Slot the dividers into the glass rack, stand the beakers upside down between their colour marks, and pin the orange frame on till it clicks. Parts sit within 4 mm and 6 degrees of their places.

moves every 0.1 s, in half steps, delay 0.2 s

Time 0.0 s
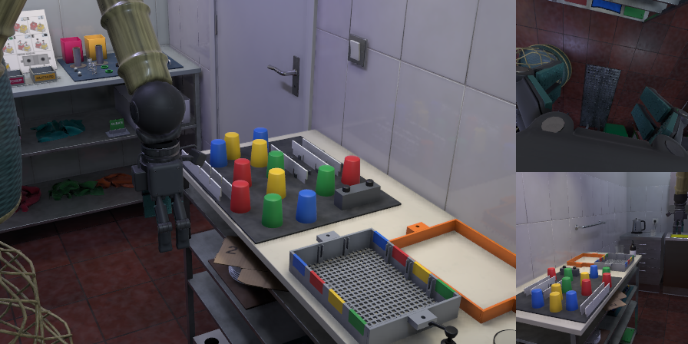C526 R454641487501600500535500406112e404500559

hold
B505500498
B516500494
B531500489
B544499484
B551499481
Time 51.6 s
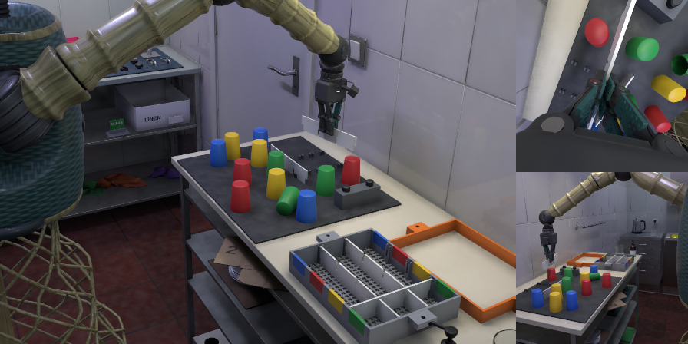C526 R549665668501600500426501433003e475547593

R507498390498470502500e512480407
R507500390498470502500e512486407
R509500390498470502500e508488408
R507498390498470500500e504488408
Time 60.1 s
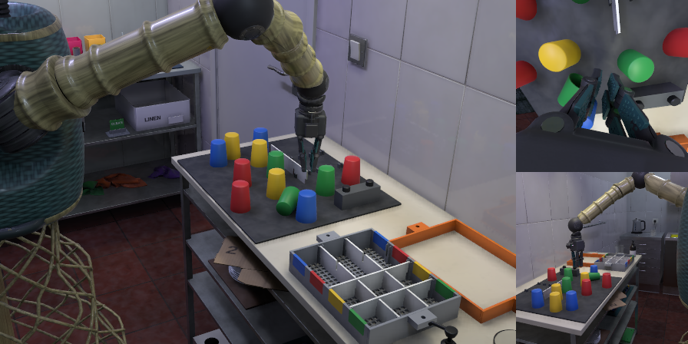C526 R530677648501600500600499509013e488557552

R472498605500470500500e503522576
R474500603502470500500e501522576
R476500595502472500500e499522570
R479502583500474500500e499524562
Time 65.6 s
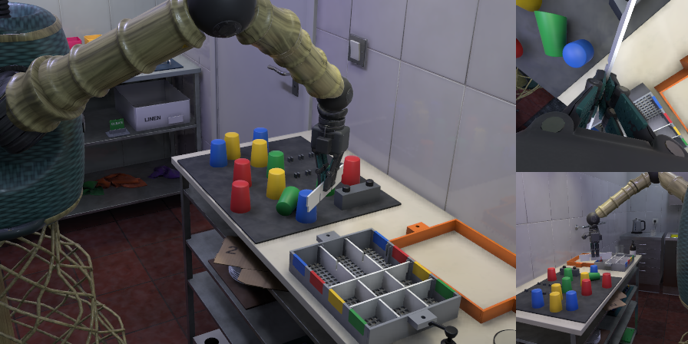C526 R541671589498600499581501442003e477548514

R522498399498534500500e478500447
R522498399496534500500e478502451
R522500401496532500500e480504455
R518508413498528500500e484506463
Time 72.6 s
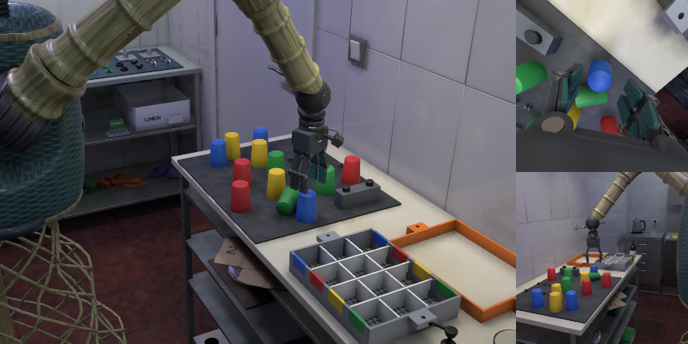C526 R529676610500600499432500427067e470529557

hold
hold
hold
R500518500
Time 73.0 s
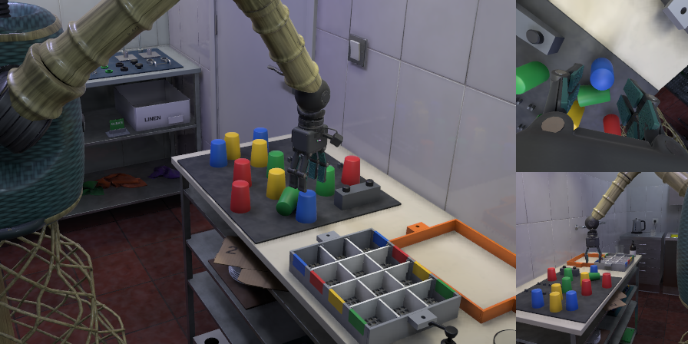C526 R529676610500600499431500427067e470529557

R500536500502500500500
R500544500
R500540500
R498530500
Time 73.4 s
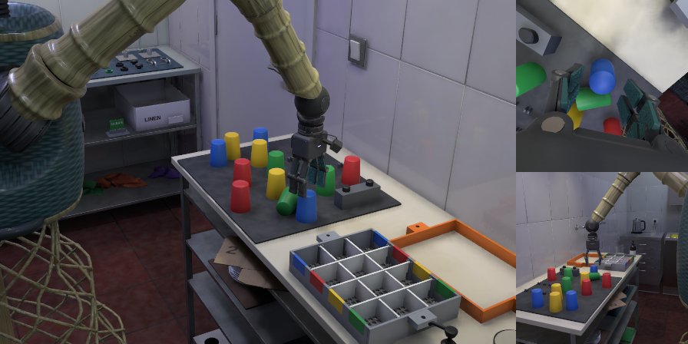C526 R529683610500600500432500427067e473532558

R498520500
R500510500
hold
hold
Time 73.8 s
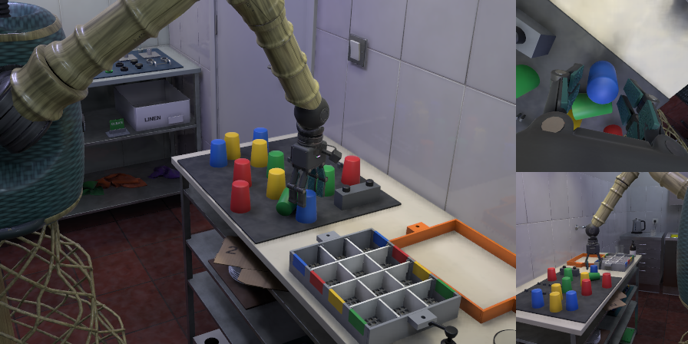C526 R529687610500600500431500427067e475535561

R500498500500500500476
hold
R500500500
hold
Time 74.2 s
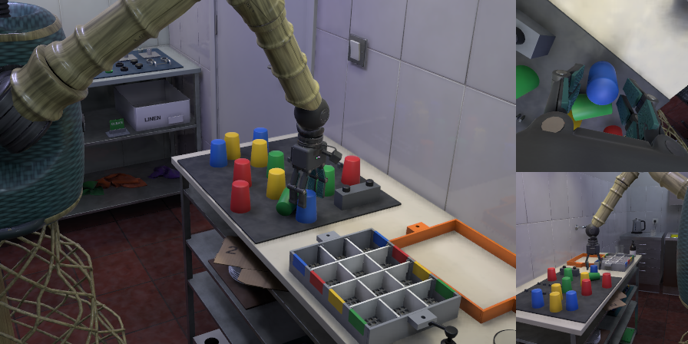C526 R529687610500600500431500427046e475535560

R498498500e500500496
R500478500e491488488
R500454498e483474483
R500430494e473460473
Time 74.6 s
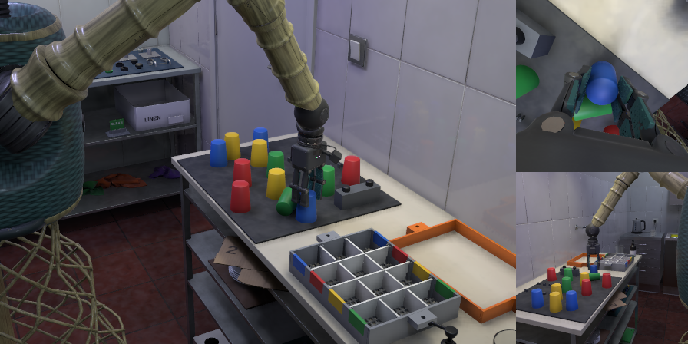C526 R529686610500600500431500427045e474534559

R499420482500502500500e466456463
R500436458500508500500e468462453
R499462430500512500500e474472445
R500484408498514500500e479480441
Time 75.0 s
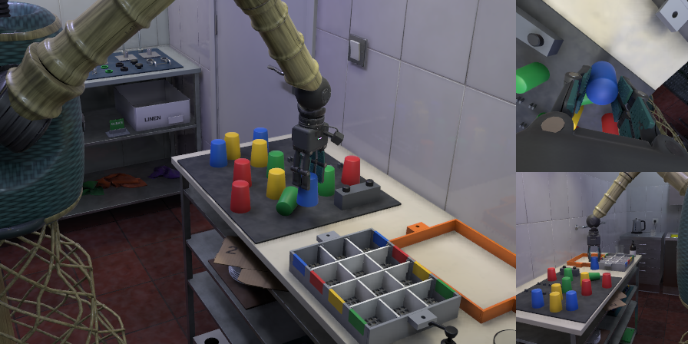C526 R529670603501600501429501430045e468525551

R500494396498516500500e483486437
R499498390500518500500
R499500390500518500500
R499500390498518500500e479494437
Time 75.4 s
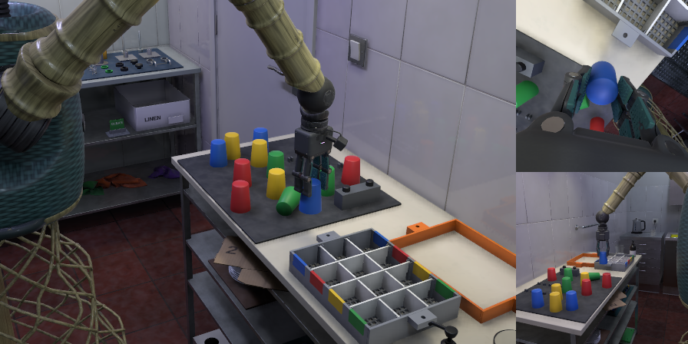C526 R529668583501600501421501438045e463522537

R499500392498518502500e479498437
R500498400498516502500e480496445
R498500410498514500500e484498453
R499508432498510500500
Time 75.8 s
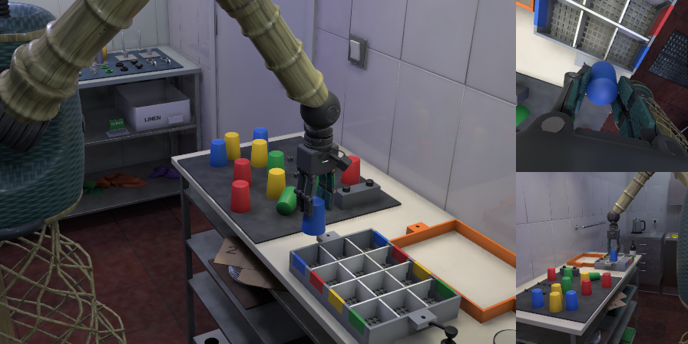C526 R529669557500600500413500450045e459521523

R498518452498508500500
R499522474
R500520490500502500500
R500510500
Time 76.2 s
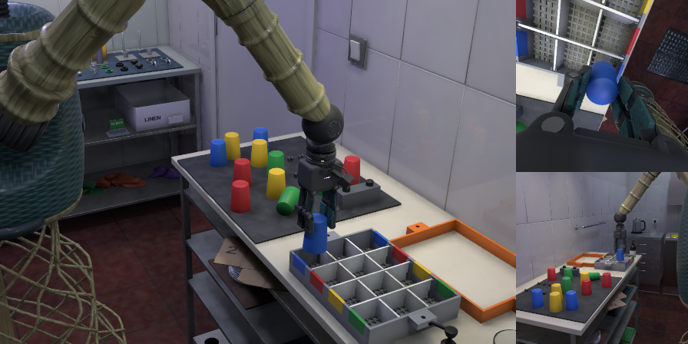C526 R529673547500600500411500455045e458522517

hold
hold
R500514502
R500532504
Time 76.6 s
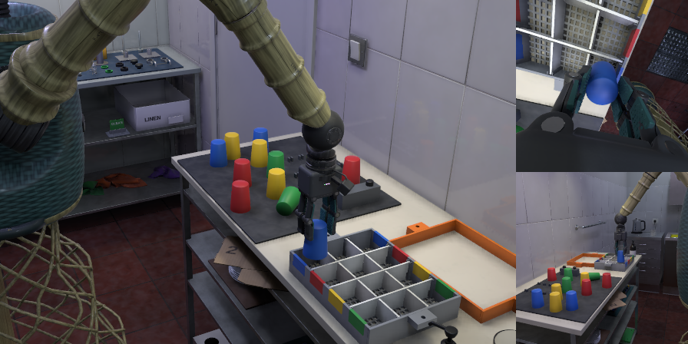C526 R529674547500600500411500455045e459523517

R500550502
R500556502e530530509
R500544502
R500526500
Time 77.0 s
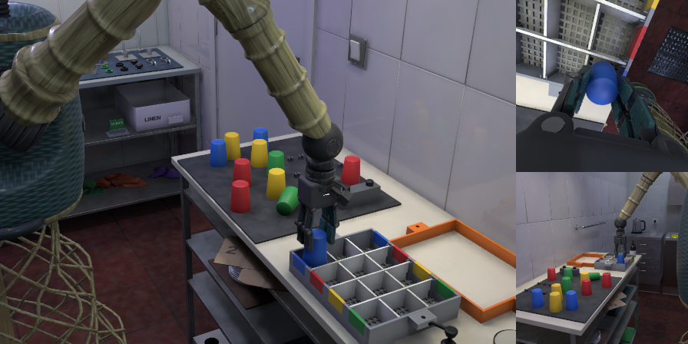C526 R529685548500600500411500455045e465528520

R498514500
R498506502
R500502502
R500502500500500500512
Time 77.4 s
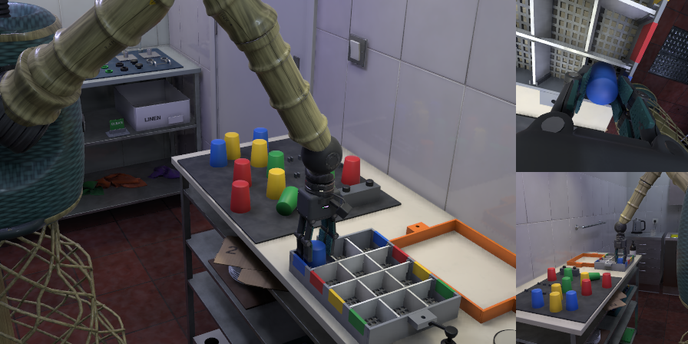C526 R529688548500600500411500455045e467531521

hold
hold
hold
hold
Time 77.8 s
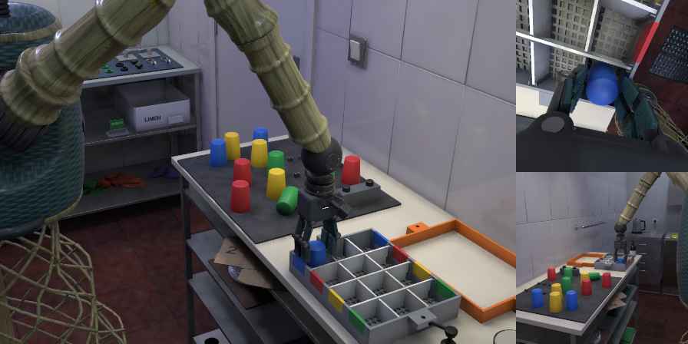C526 R529688548500600500411500455057e467531521

hold
R498474502
R498452504
R497444514504504498500
R493452526508508498500e471476479
R494468542512514495500e479484481
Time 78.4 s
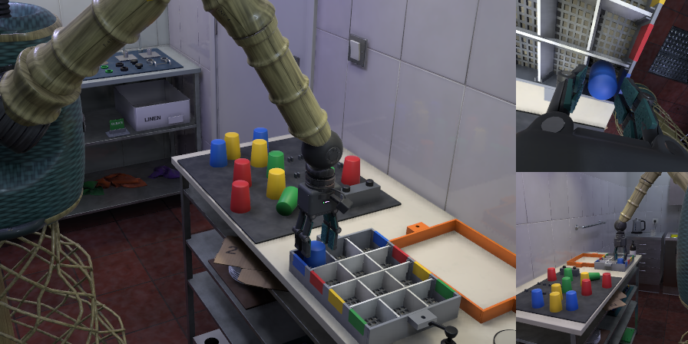C526 R529680549501600501410501456057e463526520

R492486556518520495500e488492489
R487496567522522495500e495500488
R485498577524524495500e499504486
R485496579526526497500
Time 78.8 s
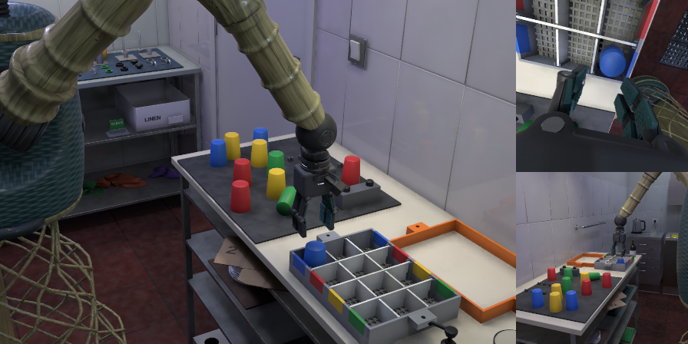C526 R527676561505599513405509469057e460524517

R485498579526526499510
R487500579526524499500
R485500579528524499500
R485500579528524499500
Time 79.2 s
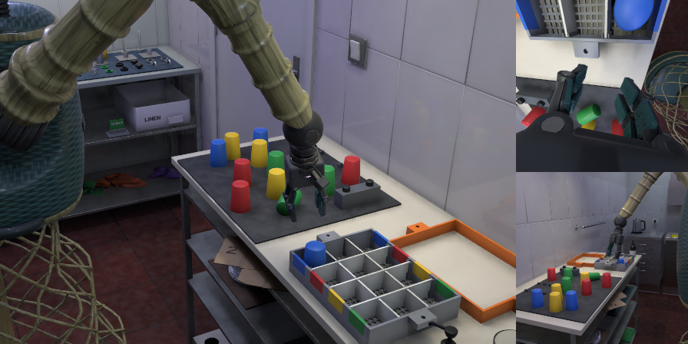C526 R524675576511595528402515488067e461525515

R485498579528524501500
R485498579530524503500
R485500577530522503500
R485500575528520505500
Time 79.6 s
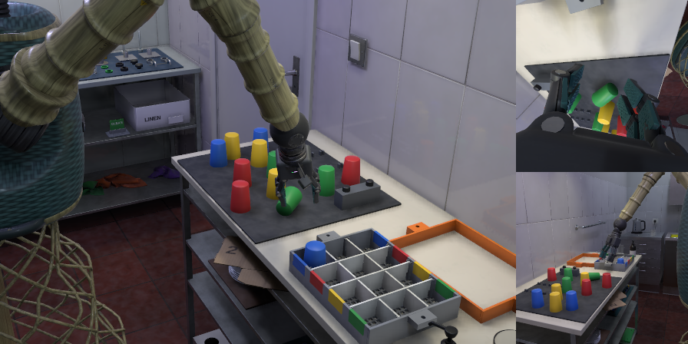C526 R521675595518587546402514512067e464530512

R487498573528520505500
R489498567526518505500
R488504557522514505500
R492512544518510503500
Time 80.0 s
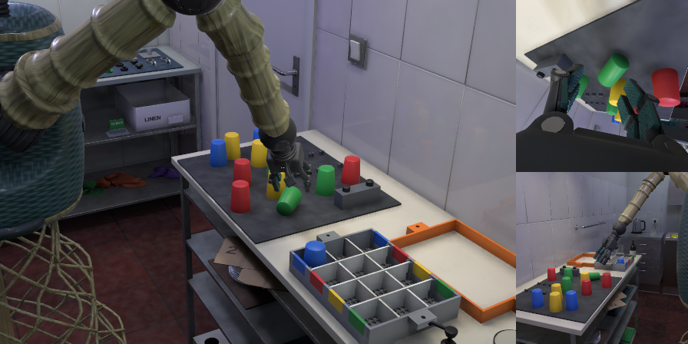C526 R518675611523577559404506529067e469540507

R495520534516508503500
R497522520
R498520508504502500500
hold
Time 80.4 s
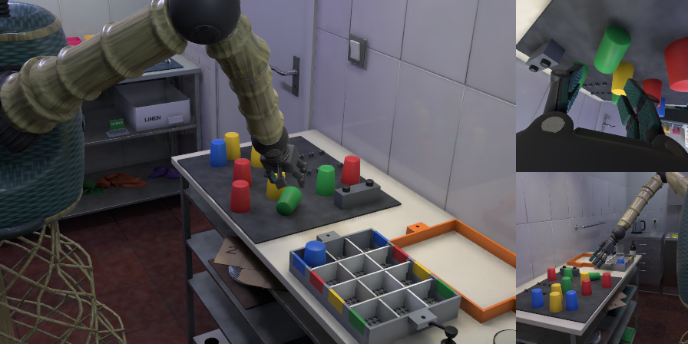C526 R517678618525571565406501535067e474551503

R498504500
hold
hold
hold
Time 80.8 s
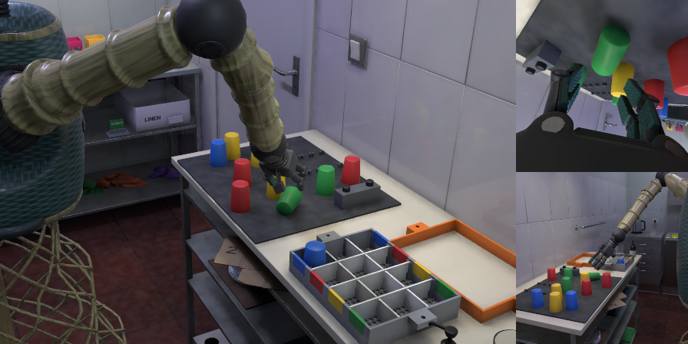C526 R516680619525571566406501535067e475553503

hold
R500514502
R502532502500502500500e516524507
R502550502e522540507
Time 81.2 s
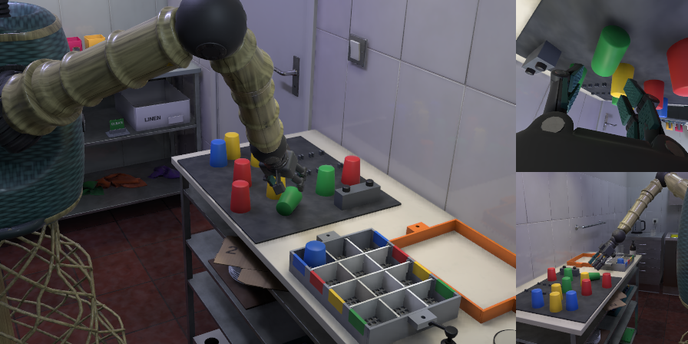C526 R516681619525571566406501535067e476554503

R500560502e526552503
R498552500e522548499
R498538500e516536499
R498526500e510526500
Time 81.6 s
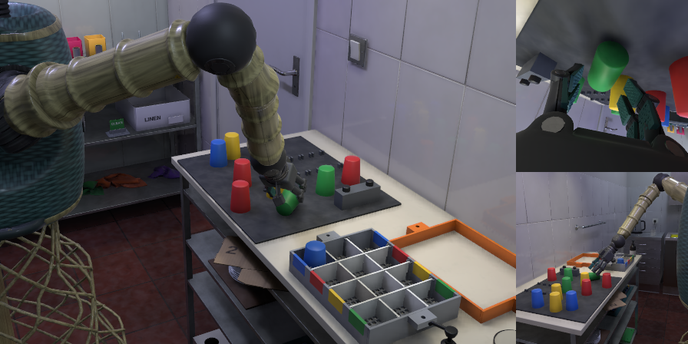C526 R517692619526571566407501536067e481563504

R498518500e506518500
R500508500e502508502
Re500502500
hold
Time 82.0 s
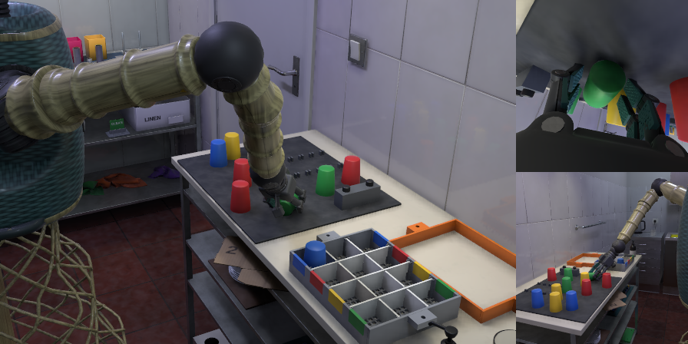C526 R517697619526571566407501536067e482567504

R498500502500500500481
hold
hold
hold
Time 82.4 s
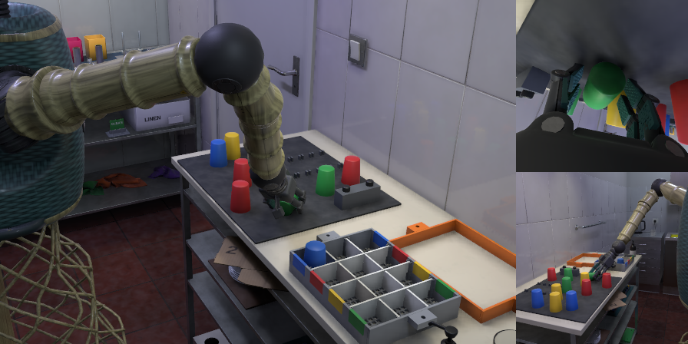C526 R517697619526571566407501536051e482568504

R500494500
R500466500
R500438500
R498438494494502504500
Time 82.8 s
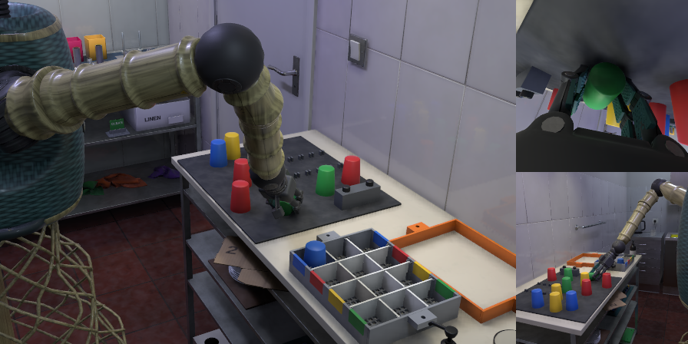C526 R517696619526571566407501536051e481565503

R497454488488502510500
R501474486485502513500
R501486484483504513500
R499492480481504513500
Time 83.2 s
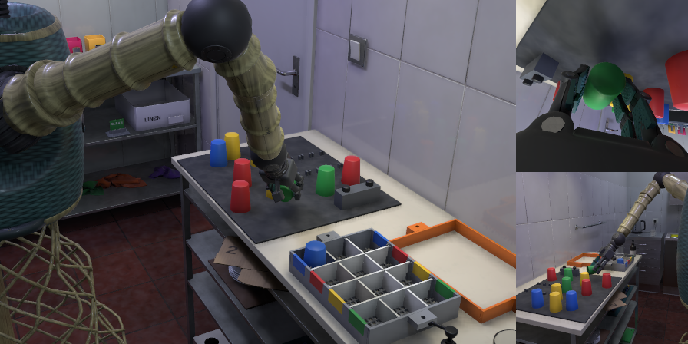C526 R517684617523575562407498537051e476549510

R499494478479504515500
R501498478477504517500
R501500476473506517500
R501502472471506517500e479446613
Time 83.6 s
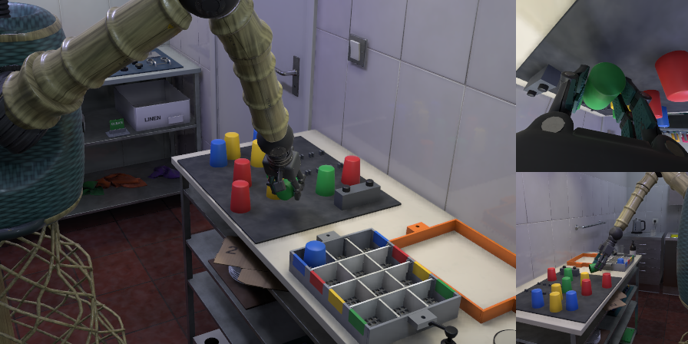C526 R517683612515586548409493541051e472535527

R503500472471506519500
R501502470469506519500
R503502470467504519500
R503502472467504519500
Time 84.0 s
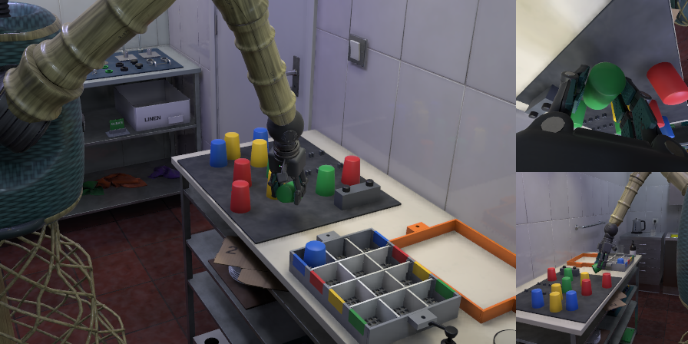C526 R517683606505595531412490547051e467525550

R503500472467504519500
R503502472467504519500
R505502474469504517500
R505502474469504517500
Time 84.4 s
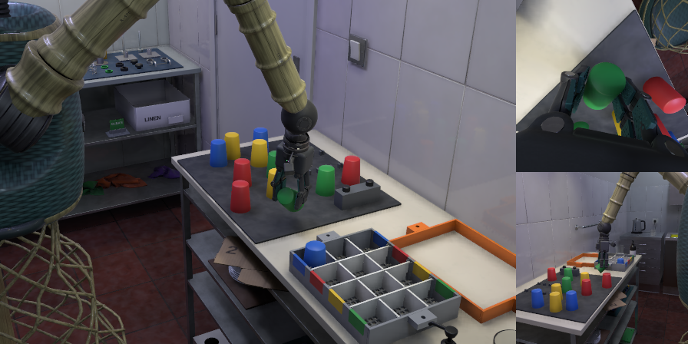C526 R518683599492599507415489552051e464524574

R503500474469504517500e499530582
R503502478469502515500e501534572
R503500478471502515500e503536566
R503500480473502515500
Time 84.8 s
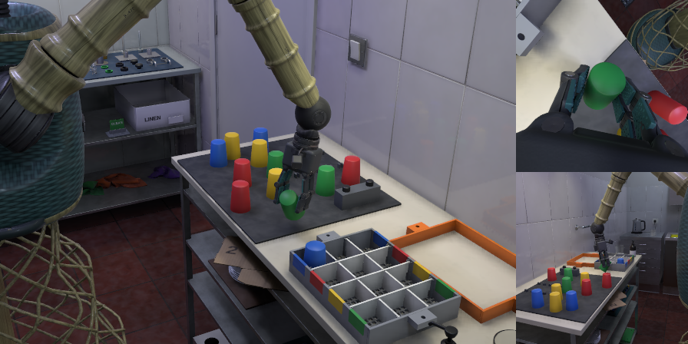C526 R519683593478596483419491558051e463530591

R505500482475502513500
R503502484477500513500
R503502484478500511500
R503502484478500511500
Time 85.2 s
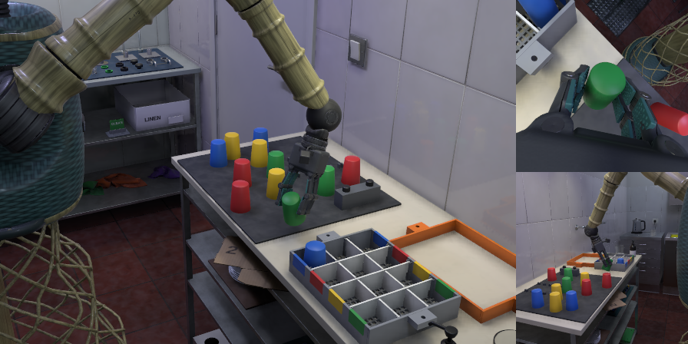C526 R520683589467588466420494560051e465538603

R505502486480500511500
R503504488482500509500
R503506488482500509500
R504504490484500509500
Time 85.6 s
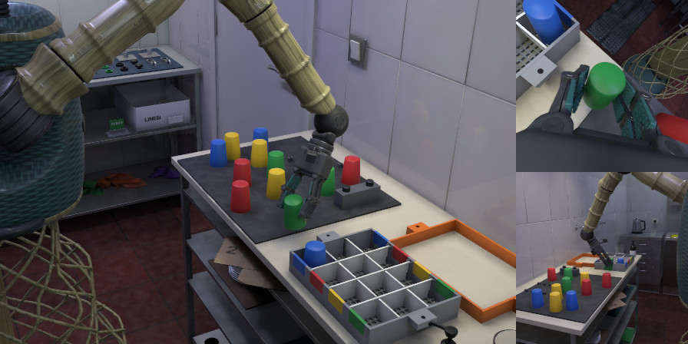C526 R521683586461580455421496561051e466546610

R504506490484500507500
R504510490484500507500
R502514492486500507500
R502514494490500504500
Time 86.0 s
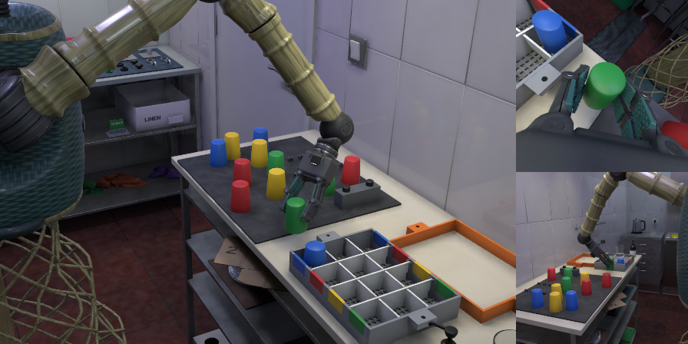C526 R521684583456572445421499562051e468554615

R500514496494500504500
R500508498
hold
hold
